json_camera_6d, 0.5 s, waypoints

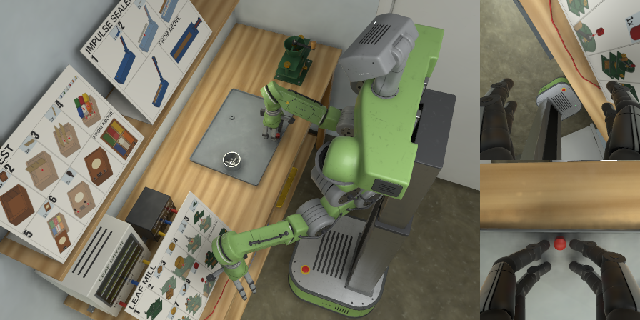R 140 -114 1877, 8 52 85, -40 80 -45, 27, tips 18 -21 147, 18 21 147, -18 21 147, -18 -22 147. L -12 370 1455, 8 51 86, -55 -69 47, 126, tips 18 74 147, 18 -74 147, -18 -74 147, -18 74 147. Base. Camera 1580, -8 -51 -85
{"right": {"position": [0.140, -0.114, 1.877], "rotation": [0.914, 0.305, -0.267, -0.398, 0.799, -0.451], "gripper": 0.027, "thumb": [0.018, -0.021, 0.147], "index": [0.018, 0.021, 0.147], "middle": [-0.018, 0.021, 0.147], "ring": [-0.018, -0.022, 0.147]}, "left": {"position": [-0.012, 0.370, 1.455], "rotation": [-0.832, 0.507, -0.226, -0.549, -0.694, 0.466], "gripper": 0.126, "thumb": [0.018, 0.074, 0.147], "index": [0.018, -0.074, 0.147], "middle": [-0.018, -0.074, 0.147], "ring": [-0.018, 0.074, 0.147]}, "base": [0.000, 0.000, 0.000]}

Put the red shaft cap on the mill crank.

{"right": {"position": [0.140, -0.113, 1.879], "rotation": [0.916, 0.306, -0.262, -0.396, 0.801, -0.449], "gripper": 0.020, "thumb": [0.019, -0.015, 0.147], "index": [0.018, 0.015, 0.147], "middle": [-0.018, 0.016, 0.147], "ring": [-0.018, -0.016, 0.147]}, "left": {"position": [-0.012, 0.370, 1.455], "rotation": [-0.832, 0.507, -0.225, -0.549, -0.694, 0.466], "gripper": 0.126, "thumb": [0.018, 0.074, 0.147], "index": [0.018, -0.074, 0.147], "middle": [-0.018, -0.074, 0.147], "ring": [-0.018, 0.074, 0.147]}, "base": [0.000, 0.000, 0.000]}
